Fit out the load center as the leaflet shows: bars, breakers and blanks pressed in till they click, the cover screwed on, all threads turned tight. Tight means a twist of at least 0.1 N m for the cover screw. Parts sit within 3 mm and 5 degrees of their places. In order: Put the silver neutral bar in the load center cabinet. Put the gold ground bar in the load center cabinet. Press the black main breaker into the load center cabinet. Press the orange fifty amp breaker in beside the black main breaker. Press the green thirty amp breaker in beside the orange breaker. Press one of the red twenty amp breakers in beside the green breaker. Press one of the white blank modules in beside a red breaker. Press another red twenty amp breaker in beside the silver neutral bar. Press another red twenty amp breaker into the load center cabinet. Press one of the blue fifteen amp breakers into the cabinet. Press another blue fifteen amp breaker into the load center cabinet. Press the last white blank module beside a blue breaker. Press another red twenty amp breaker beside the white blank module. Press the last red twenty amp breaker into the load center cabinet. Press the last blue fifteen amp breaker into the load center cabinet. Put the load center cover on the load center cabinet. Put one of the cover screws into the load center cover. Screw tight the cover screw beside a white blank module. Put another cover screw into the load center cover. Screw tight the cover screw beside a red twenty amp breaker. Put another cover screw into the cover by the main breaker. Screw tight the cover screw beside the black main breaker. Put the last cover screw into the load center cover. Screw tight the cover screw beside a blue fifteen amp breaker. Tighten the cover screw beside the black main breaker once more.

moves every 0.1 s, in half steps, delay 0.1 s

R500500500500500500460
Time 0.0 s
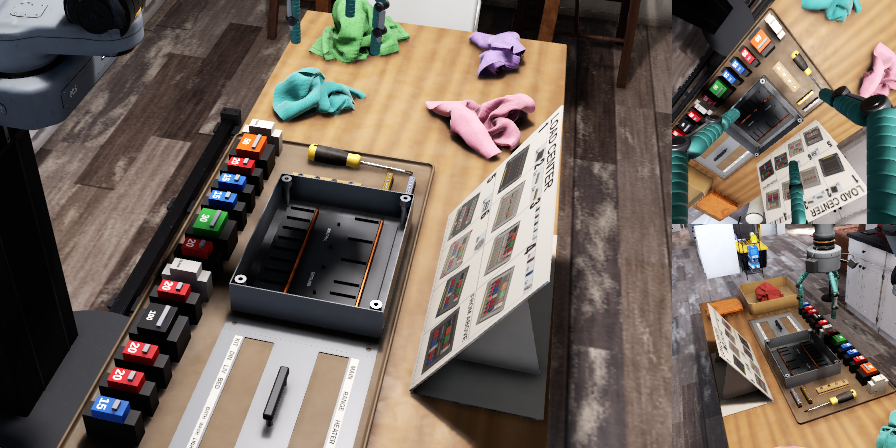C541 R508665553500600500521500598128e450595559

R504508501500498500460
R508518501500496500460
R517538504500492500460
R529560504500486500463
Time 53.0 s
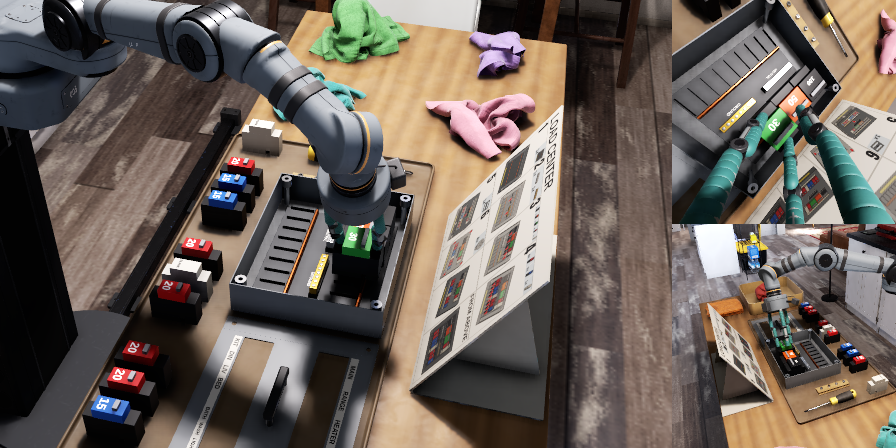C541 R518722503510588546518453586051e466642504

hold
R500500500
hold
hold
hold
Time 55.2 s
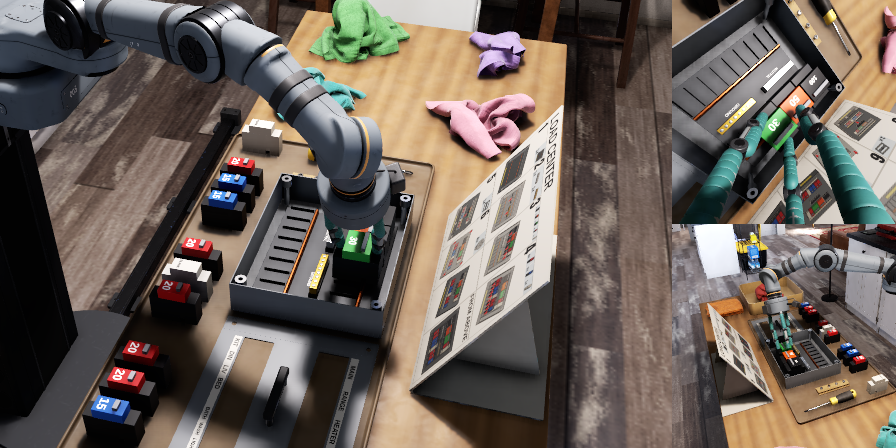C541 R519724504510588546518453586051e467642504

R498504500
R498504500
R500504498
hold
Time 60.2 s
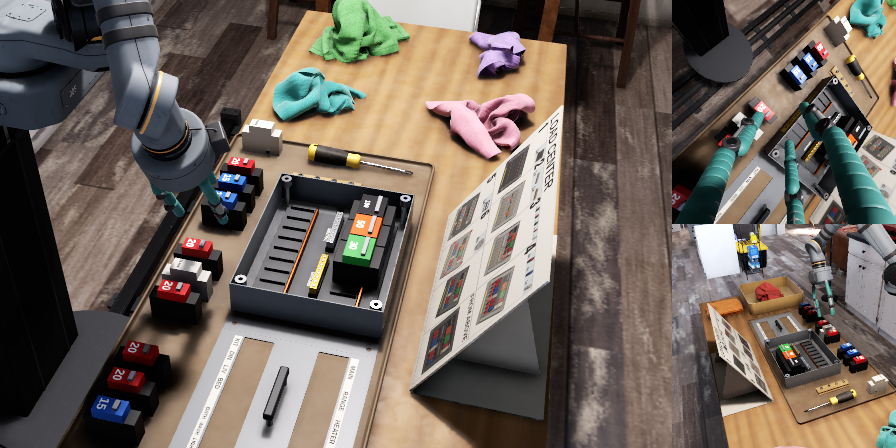C541 R457708501511588546519453586064e432604508

R482540499
R496534499
R500522500
R500510500
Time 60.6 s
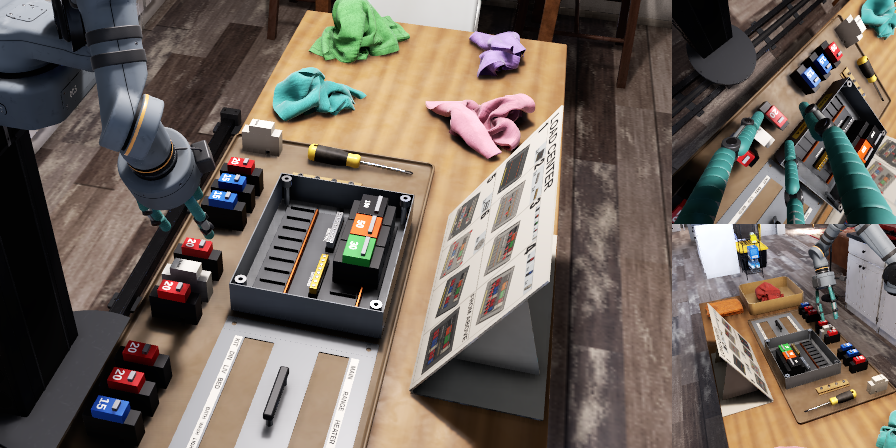C541 R453715500510588546519452586064e430607504

hold
hold
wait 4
B500497500
B500487500
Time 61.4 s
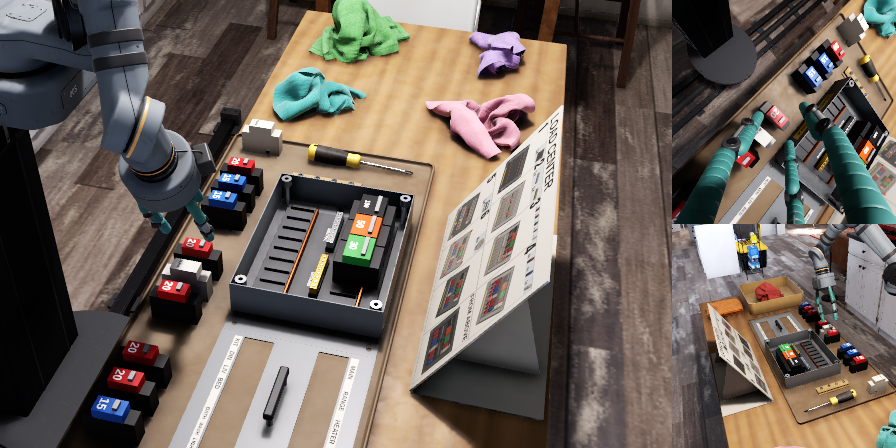C541 R453716500510588546519453586064e431607503

B500472500
B500458500
B500448500
B500443501
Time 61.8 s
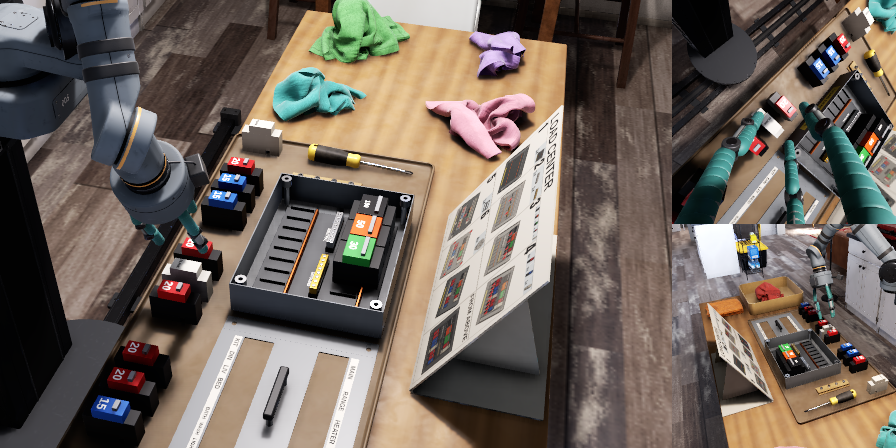C541 R450716490510588546519453586064e428607493

B500440501
B500442500
B500447500
B500456500
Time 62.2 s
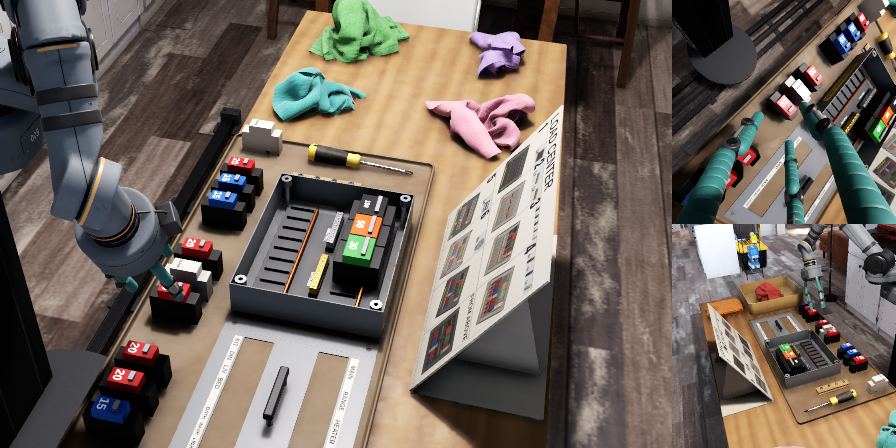C541 R445716465510588546519453586064e423607468

B500468501
B500483500
hold
hold
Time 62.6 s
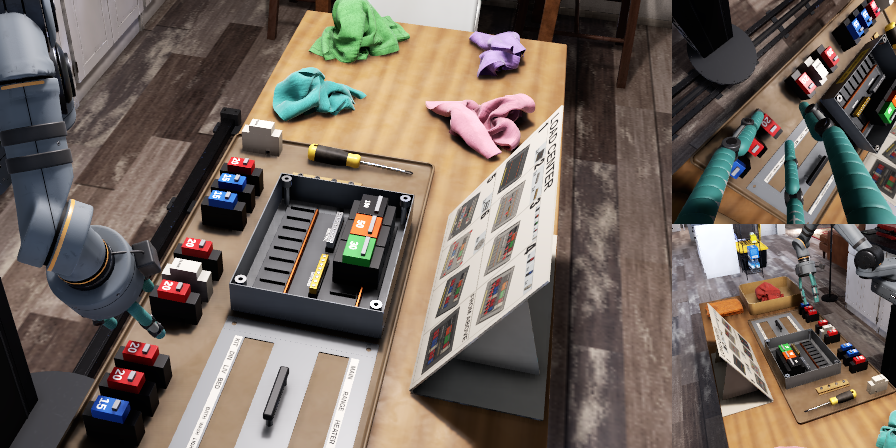C541 R441716450510588547519452586064e420607453

hold
hold
hold
hold
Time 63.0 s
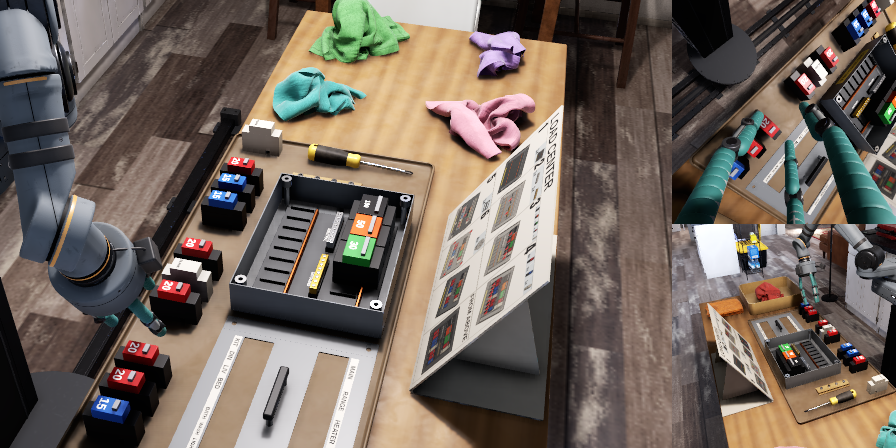C541 R442716451510588546519453586064e420607454

hold
R500508498
R499518496
R499520496
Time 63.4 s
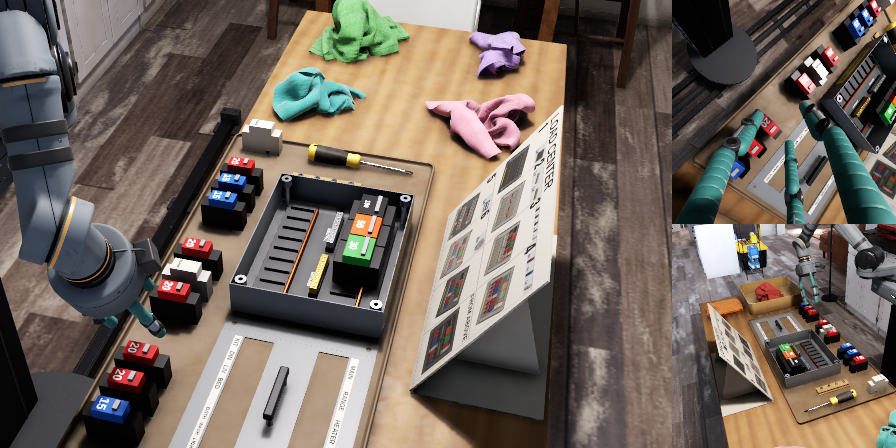C541 R442716451510588546519453586064e420608454

R499514496
R498508498
R498502500498500498500
hold
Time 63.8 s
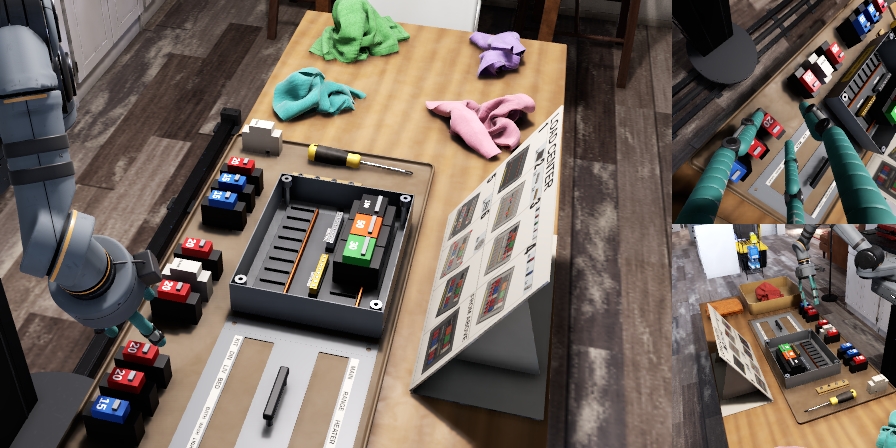C541 R441720450510588546519453586064e420610452

hold
hold
hold
hold
R500512500
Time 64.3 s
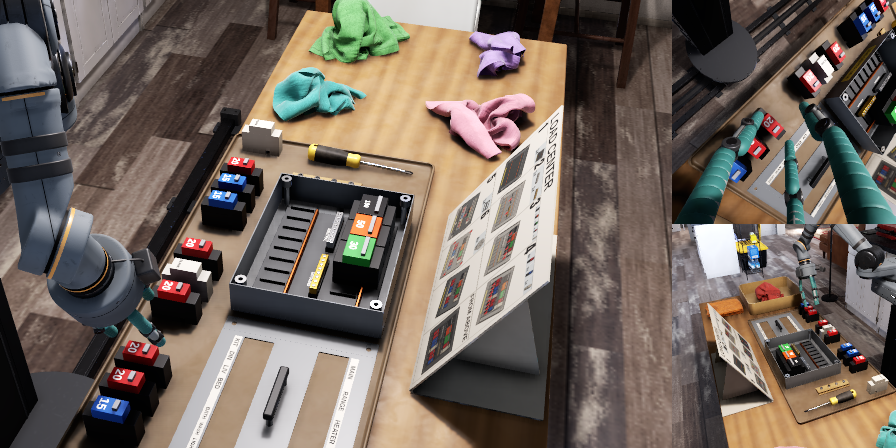C541 R441720450510588545519453586064e420609452

R502526500500498502500
R502536500
R500540502
R498532502
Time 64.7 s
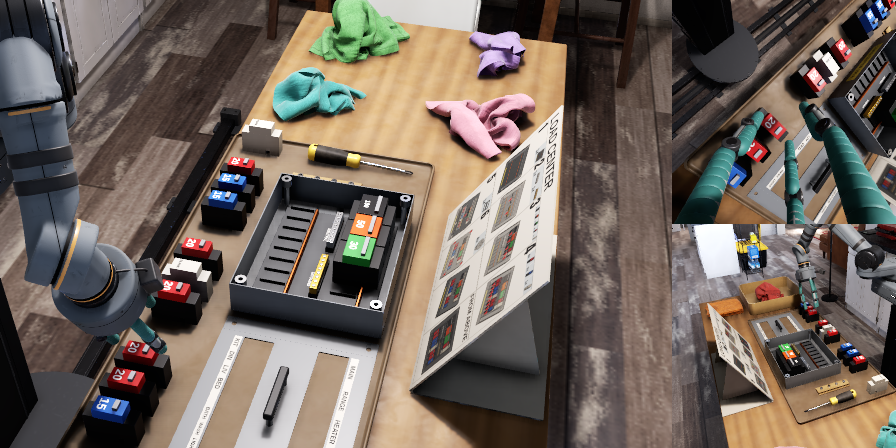C541 R442724450509588546518453586064e421613450

R498520500
hold
R502502500
hold
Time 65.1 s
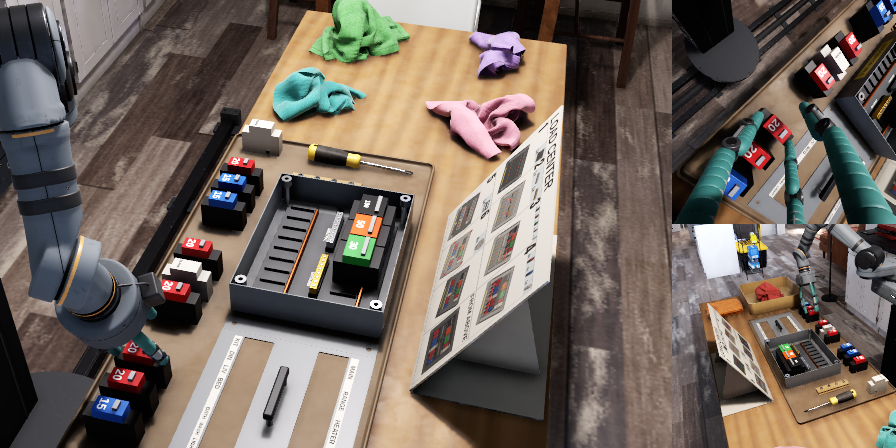C541 R441729450509588546518453586064e422616448

hold
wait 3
R500502500502500500460
R500502500502500500460
R500502500500500500460
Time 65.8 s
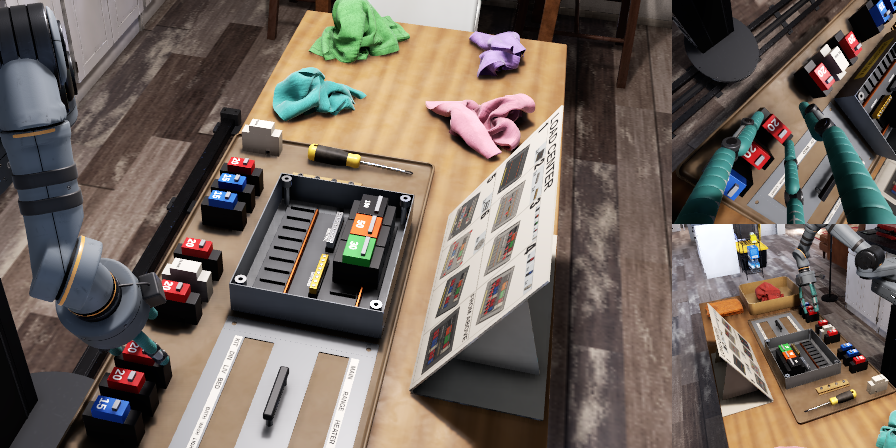C541 R441730450509588546518453586062e422616447

R500500500498500500460
R500500500500500500460
R500500500500500500460
R500500500500500500460
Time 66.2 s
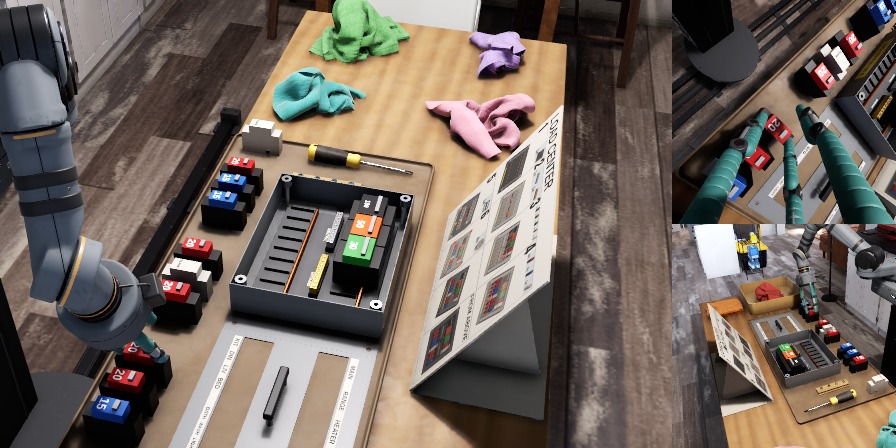C541 R441730450509588546518453586052e422616447

R500498500
R500486500
R502470502
R513448506
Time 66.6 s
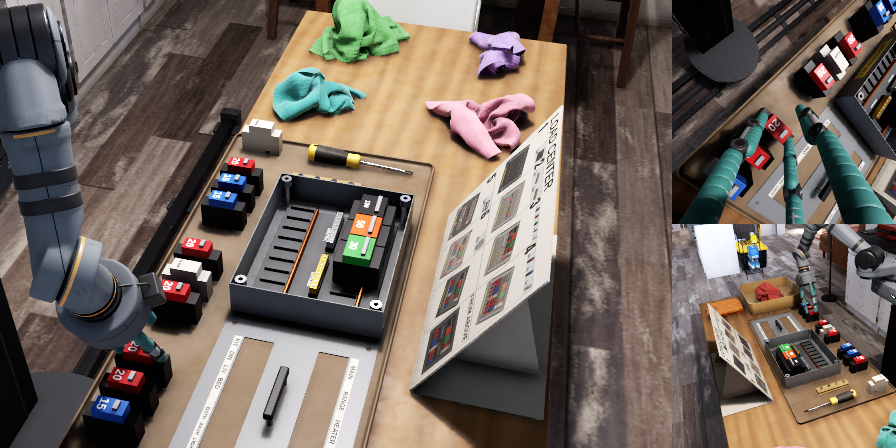C541 R442729450509588546518453586051e422615448

R526432514
R551434527
R572446536
R585468542
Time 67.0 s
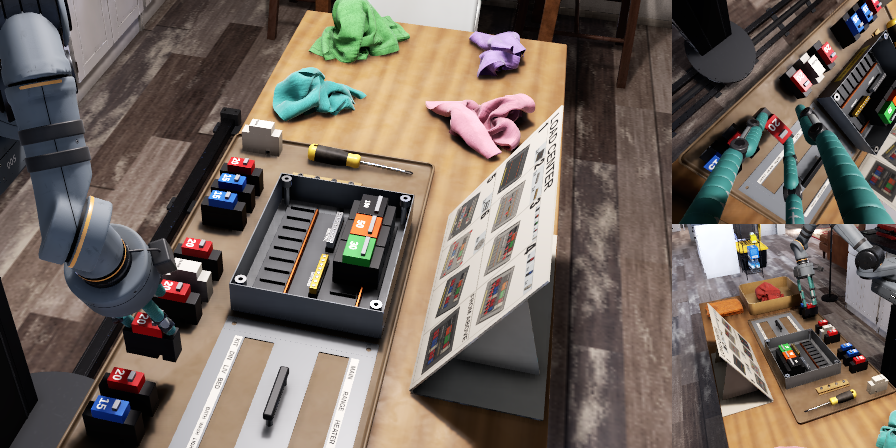C541 R447716453509589546519453587051e423607456

R592484545
R594494547
R592498545
R592500545
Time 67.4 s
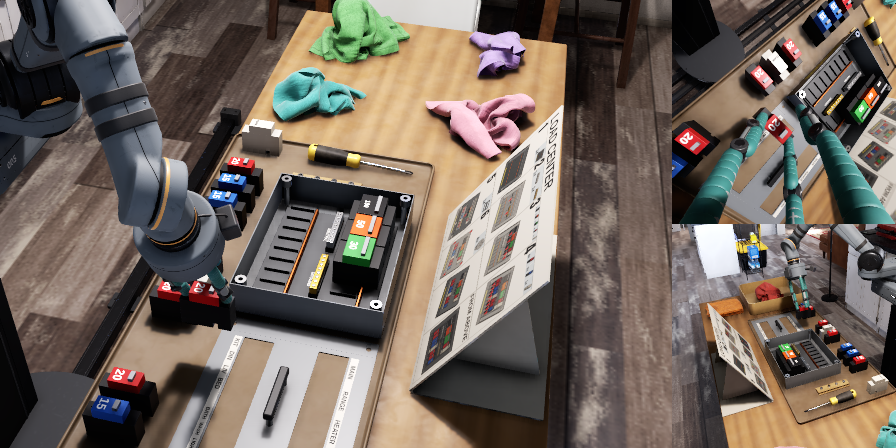C541 R467711463508588546519453586051e434607465

R594500545
R594500547
R592500547
R594500545499502496500
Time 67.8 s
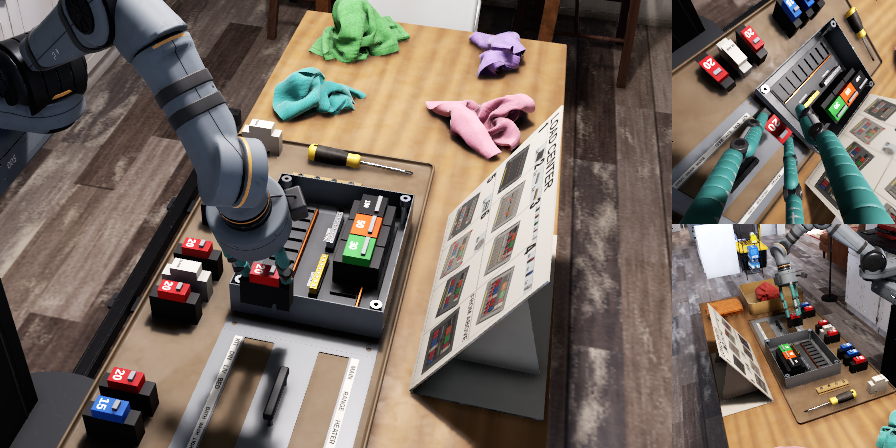C541 R489711475508588546519453586051e447613473

R594500545
R585502542
R577508541
R560524538
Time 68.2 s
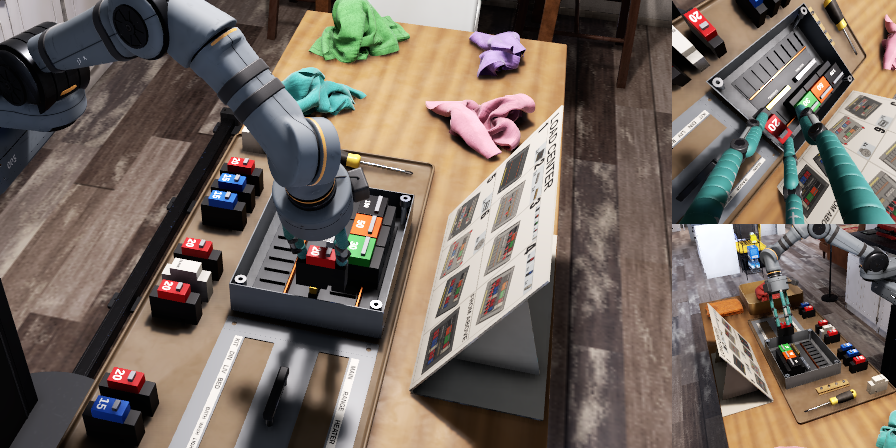C541 R508712485509588546519453586051e457621478

R543538534
R524544527
R511542521
R502530512
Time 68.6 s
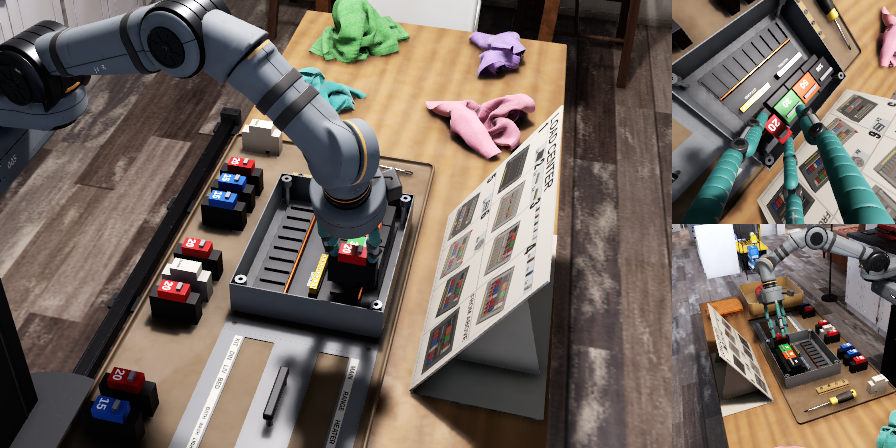C541 R516719492509588546518453586051e462627481

R501518506
R500508502
hold
hold
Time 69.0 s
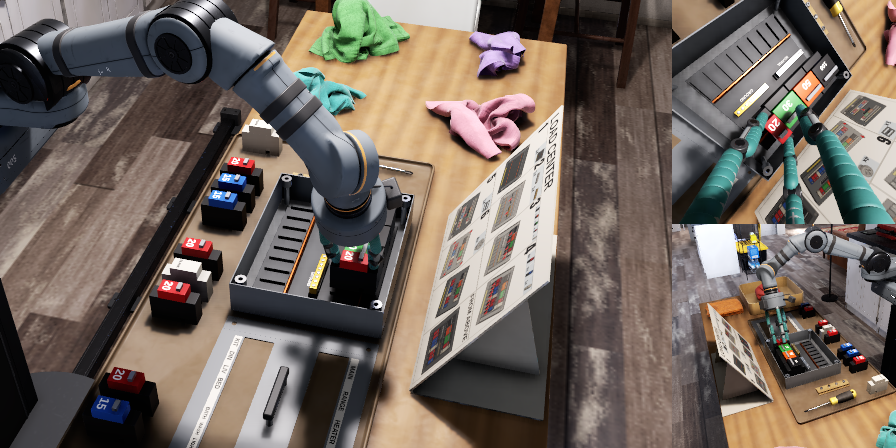C541 R517723494510588546519453586051e463629482

hold
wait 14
R498500502500498500500
R498502502502498502500
R498506500
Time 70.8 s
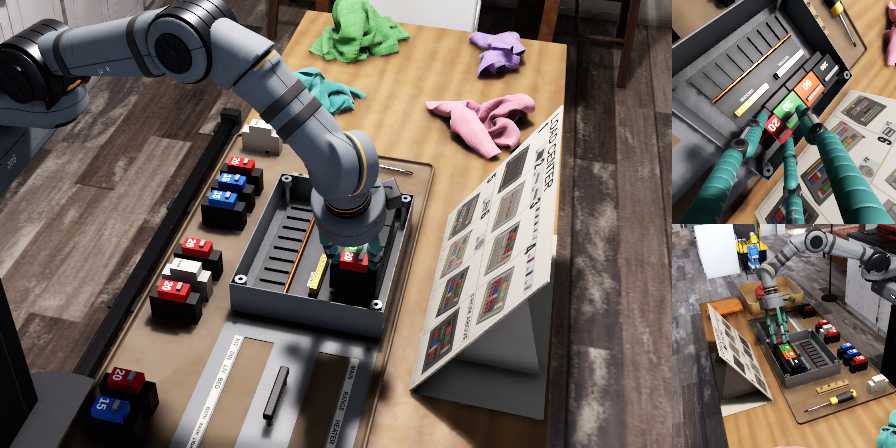C541 R516724494510588546518453586051e463629482

R500508500
R500508500
R500506500
R500504500
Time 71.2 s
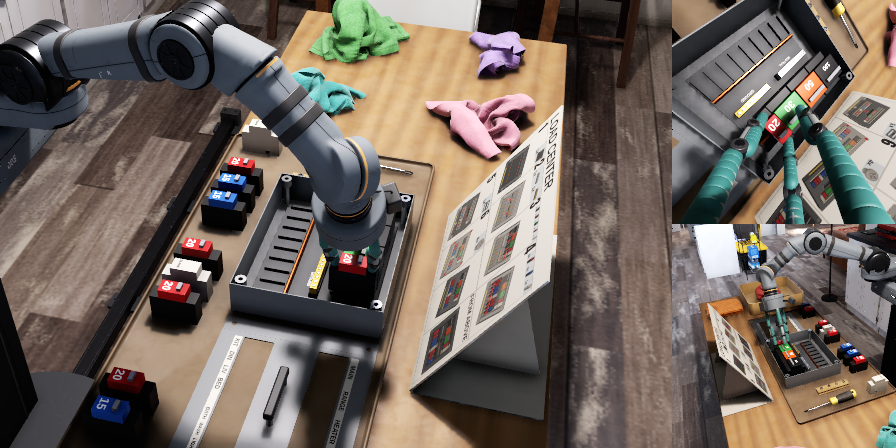C541 R516725494509588547518452586051e464631481

R500504500
hold
hold
hold
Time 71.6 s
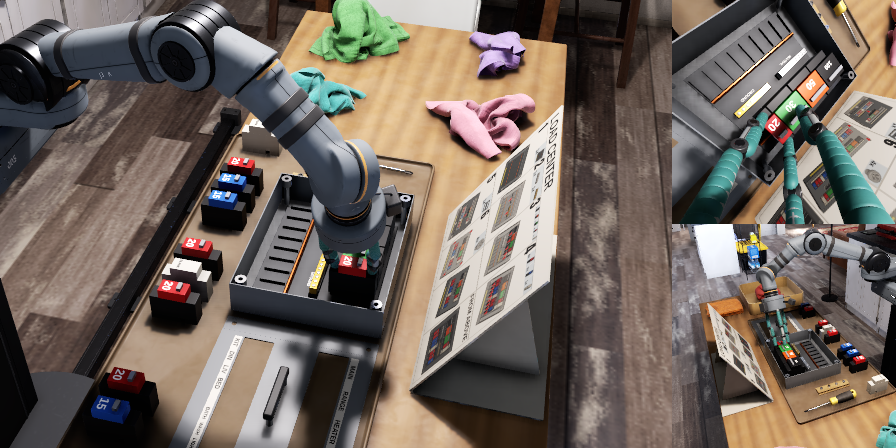C541 R516726494509588547518452586051e464631481

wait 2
R500506500
R500514500
R500516500
R500522500
R500524500
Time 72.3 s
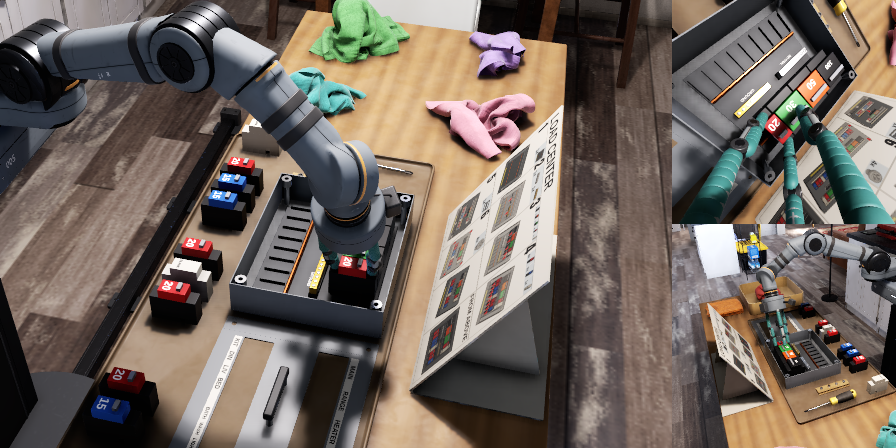C541 R516727494509588547518452586051e464632481

R500526500
hold
hold
hold
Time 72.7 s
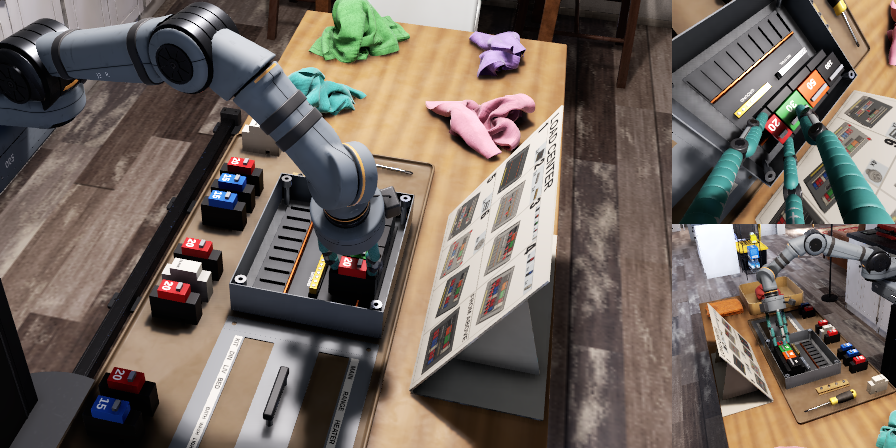C541 R516727494509588547518452586051e464632481

hold
hold
R500528500
R500532500
hold
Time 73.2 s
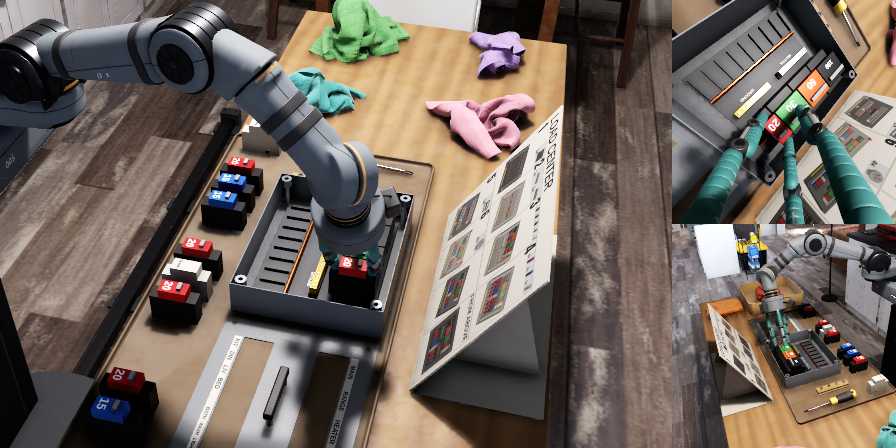C541 R516727494509588547518452586051e464633481

R500534500
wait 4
R500532500
R500516500
R500502500498498500514
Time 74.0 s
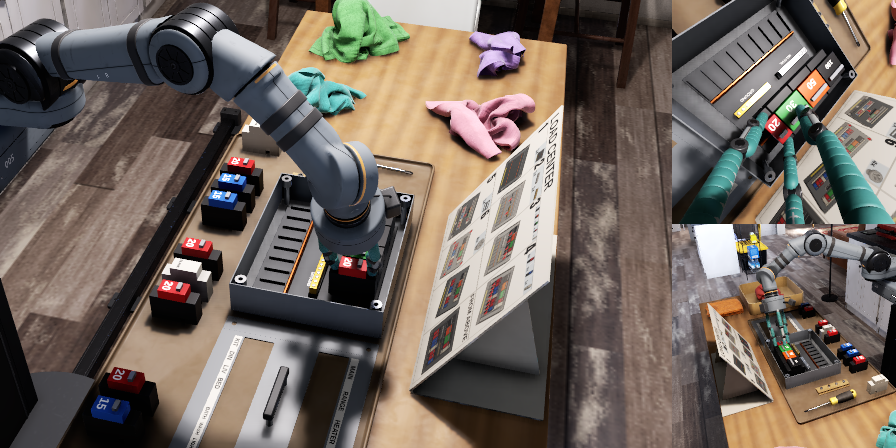C541 R516727494509588547518452586051e464633481

R500498500
hold
hold
hold
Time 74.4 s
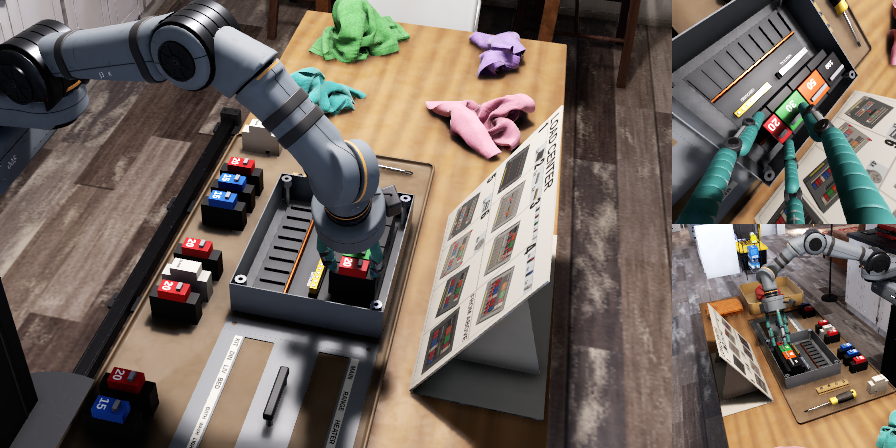C541 R516726494509588546518453586065e464631481

hold
hold
hold
R500488500
R500472500
